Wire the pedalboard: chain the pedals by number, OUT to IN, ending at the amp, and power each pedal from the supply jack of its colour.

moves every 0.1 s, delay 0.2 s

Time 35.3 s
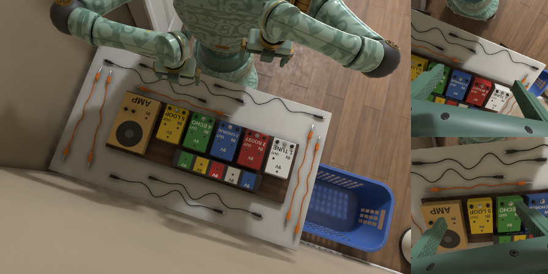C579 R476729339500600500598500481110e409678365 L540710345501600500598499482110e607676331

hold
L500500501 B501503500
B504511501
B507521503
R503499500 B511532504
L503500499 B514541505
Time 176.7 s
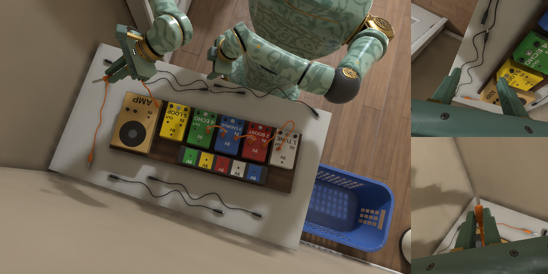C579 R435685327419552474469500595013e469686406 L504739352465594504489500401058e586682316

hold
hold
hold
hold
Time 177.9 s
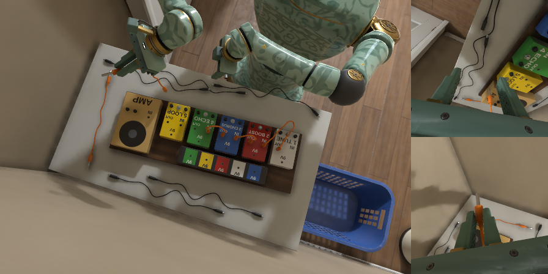C579 R441688336418551474469500595013e467687415 L505739353466594504488500401058e587682316

R515527529 L489512501500500503500
R511531523501501498500 L484516502500500504500
R507532516 L480520503500500505500
R505531510 L479523503501500506500
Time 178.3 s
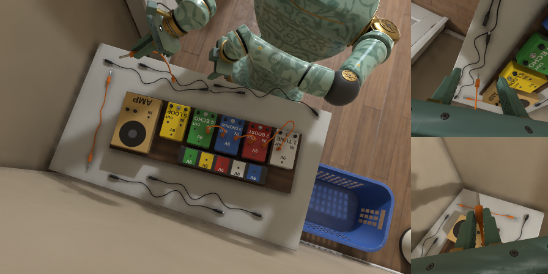C579 R448699349418552474470500595013e464688427 L500745354462592504488500401058e583686316

R503528505 L478525502501500507500
R501524501 L477525502500500507500
R500518501 L477524503500500507500
R501513501 L480522503501500506500
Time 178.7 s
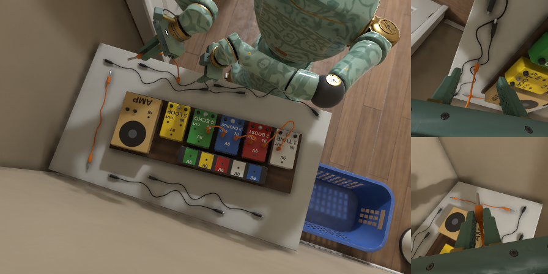C579 R449711352419552475470500596013e462693429 L491756355454589505488500401058e578696317

R501506500 L489513502501500504500
R501501500 L497503500
L500499500
hold
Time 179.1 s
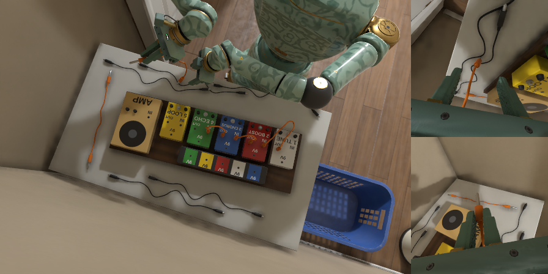C579 R449715352419553475470500596013e461695429 L485762356449586506488500401058e575701318

L499501501499500501500
R501498500 L494510501496499507500
R501497500 L488518502494499514500
R500497500 L486521503493500516500
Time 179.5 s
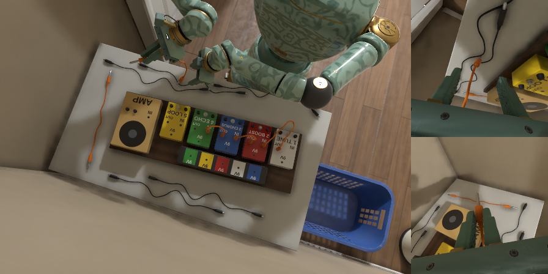C579 R449715352419553475470500596013e461695429 L484764356445584504489497401058e574702318

R500497501 L487520503493501515500
L492512503496501510500
hold
R501499500 L500499500499500501500
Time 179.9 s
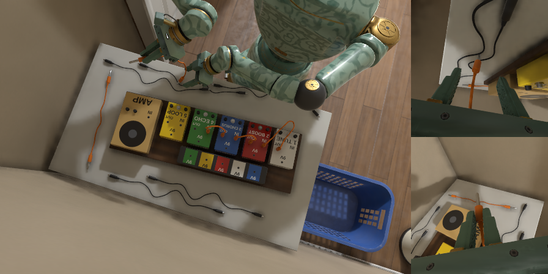C579 R449714352419553475470500595013e461694430 L478772357430571498489487401058e573709319

hold
hold
hold
R501494501 L499500500503500502500
R501490501 L497500499506501503500
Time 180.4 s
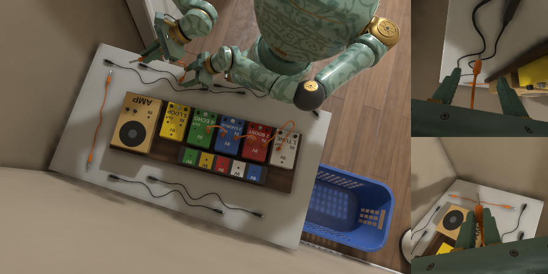C579 R449714352419553475470500595013e461694429 L478772357429570498489486402058e573709319

R500492500
R500497500
hold
L500499501
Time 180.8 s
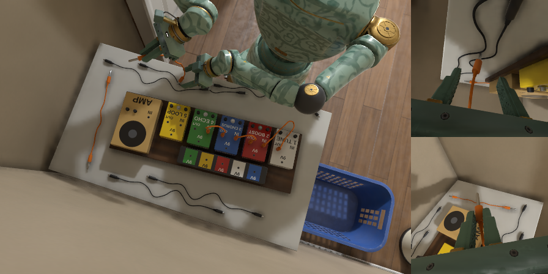C579 R449711352419553475470500596013e462693429 L478772357427569502489491401058e574712317

hold
R501494501
R501490501 L501499501501500500500
L501499501
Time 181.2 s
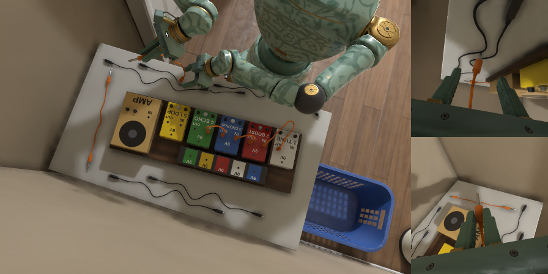C579 R449711352419553475470500596013e462693429 L477772357427569502489491401058e574712317

R500497500
hold
hold
hold
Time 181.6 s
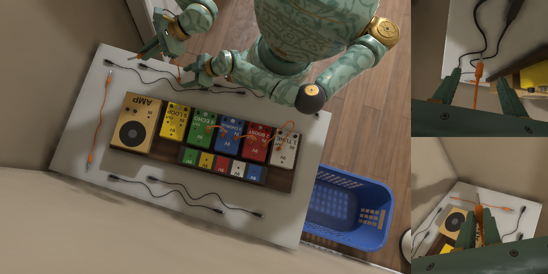C579 R449709352419553475470500595013e462692429 L477772357427569502489492401058e574712317

R501500501
hold
hold
hold
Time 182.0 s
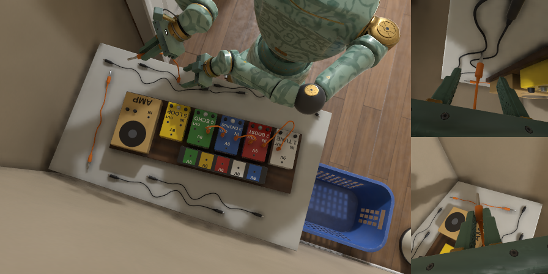C579 R449709352419553475470500595013e462692429 L477772357427569502489492401058e574712317

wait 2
L493508501499499492500
L487514501499499485482
L489511502500500489500e484496522
L495506501500500496460e493499510
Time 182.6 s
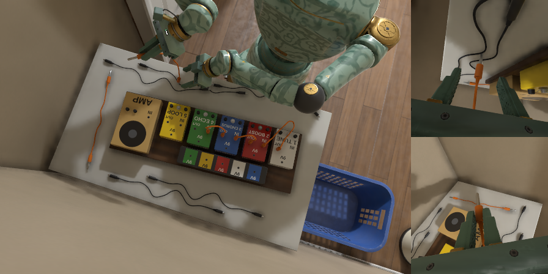C579 R449709352419553475470500596013e462692429 L475774357433574501489492401058e569711323

L499502499500500500460
hold
hold
R501500499500501499500 L501497500
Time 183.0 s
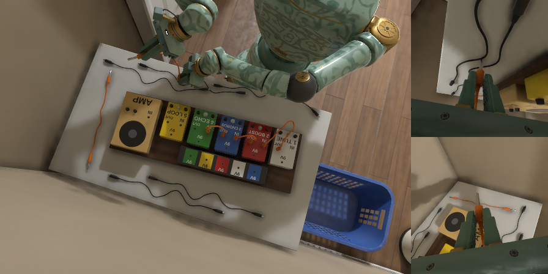C579 R449709352419553475470500595013e462692429 L473777357438578501488493401013e568710325

R506501494502506491500 L505482496500498499500
R512501490505512483500 L510465492500495499500
R516500488505514480500 L512456491501494499500
R516501488503514479500 L512456490501495499500
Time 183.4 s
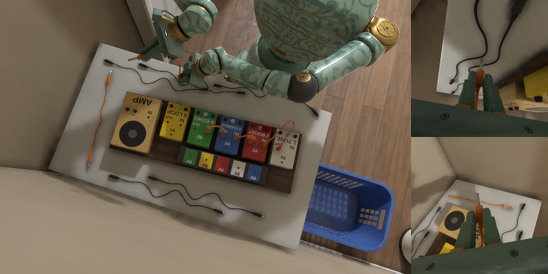C579 R450710350423561481477501597013e465687424 L474772356439579500491493401013e570705324

R514501488502514479500 L512458490501495499500
R513501488501514479500 L513459488501493499500e515471496
R513502488499514480500 L516460484501492499500e517470495
R511502490498516481500 L519463480501491499500e521473494
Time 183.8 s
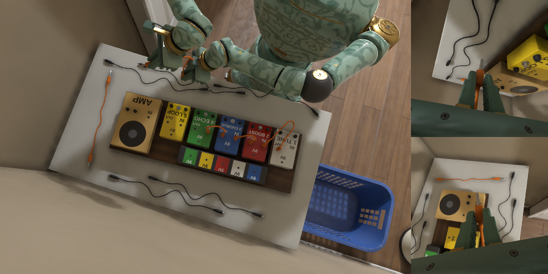C579 R456710344444583499499501600013e472679413 L479753351440580496499494400013e576692321

R509503490497517482500 L521467476501490499500e523476492
R506503490496517482500 L523470473501490499500e524479491
R506501491495517483500 L524469472502489499500e526480491
R508502491494517484500 L525470472502489499500e526481493
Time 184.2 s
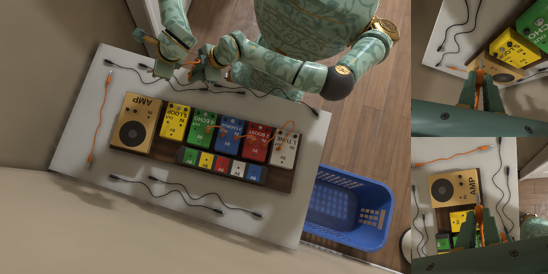C579 R461711339471595506524501597013e477677405 L487737341442580489514496401013e586681317

R507502490493518484500 L524470471501489499500
R506502490491518484500 L524470470501488499500
R507502490490517485500 L524470471502489500500
R507501491490516486500 L523473474501490500500
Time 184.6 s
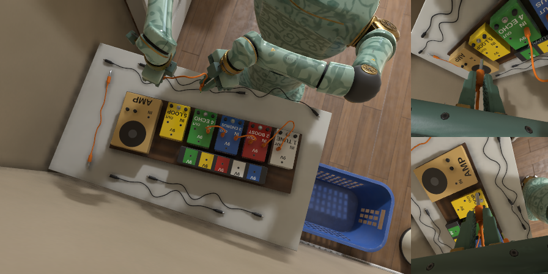C579 R463713335496600500550502586013e477679403 L498724328445581481530498405013e597673314

R504500494494510491500 L515483483501493499500
hold
hold
hold
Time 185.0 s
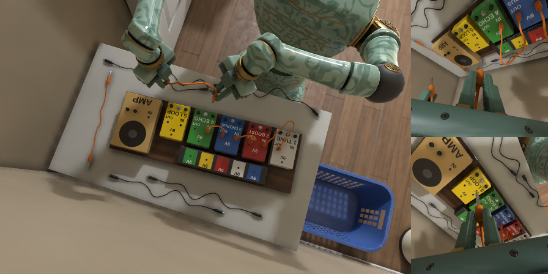C579 R465713331511599488566502575012e475681405 L505715319448582476541500409013e603670313

R506499484492502492500e495514495 L487499490
R511500466485504484500e493527487 L473500479
R510508462484504482500 L469506476
R510513467485503484500e490536491 L473512479500500500500
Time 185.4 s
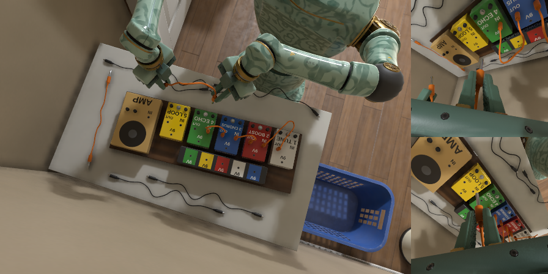C579 R467713326518596480567503574012e473687402 L502714316448582476542500409013e598673314

R510522475487503488500e487537499 L480522485500500499500
R507535483491502491500e486534504 L485534490501500498500
R506546491496501495500 L490546496502500497500
R505555496499500498500 L494555499503500495500
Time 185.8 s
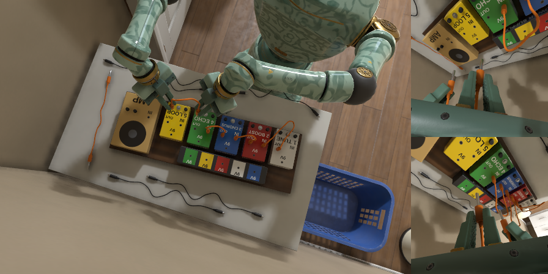C579 R471722313536584460571502570012e468701401 L490722308450584477542500409013e589682314

R504555498 L496555500503500495500e489525497
R503552500500500500500 L498551502502500497500e490523497
R503546501 L499546502501500498500e492520498
R501540500 L499540501501500498500
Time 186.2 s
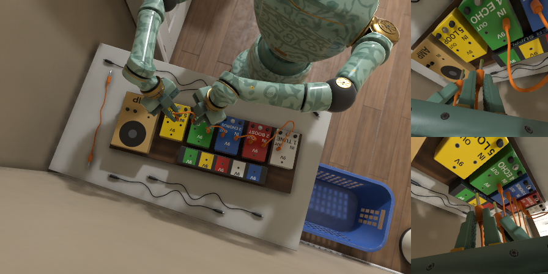C579 R472745311539582459571501570012e465715403 L488746307456588481542501409013e583693313

R500523500 L500523500
hold
R502498501500500500500
hold
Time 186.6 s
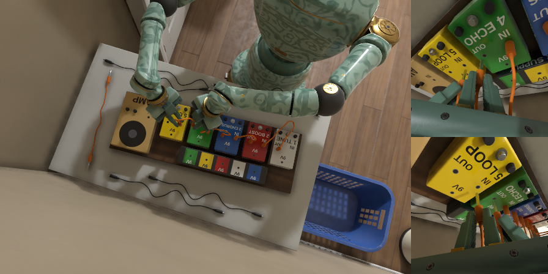C579 R472759311539582459572501570012e464721404 L487760307458589482542501409013e581699312

hold
hold
hold
R500500502 L501500500
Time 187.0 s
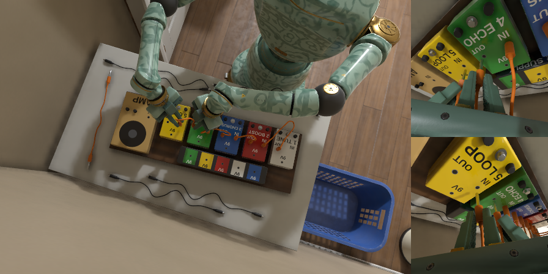C579 R473759311539582459572501570012e465721404 L487760307458589482542501409013e581698312

R500502504 L502501500
R500503505 L502501500
R500503503 L502502500
R499504501 L501504500
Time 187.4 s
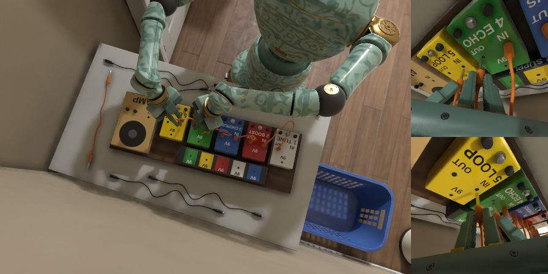C579 R473760312539582459572501570012e464722406 L488760307458589482542501409013e582699312

R500505500 L501505500
R500505501 L501505500
R500505501 L501505501
R500505500 L500506501
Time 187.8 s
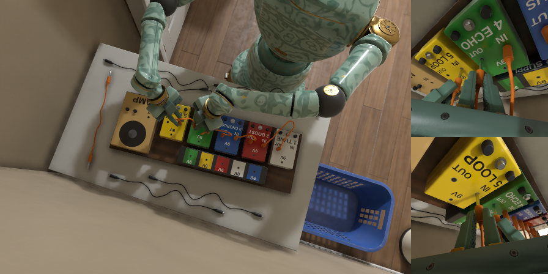C579 R473762312539582459572501570012e464723406 L488762307458589482542501409013e582699311

R501505500 L500506500
R501505501 L500505500
R500506501 L500505500
R500508500 L500507500
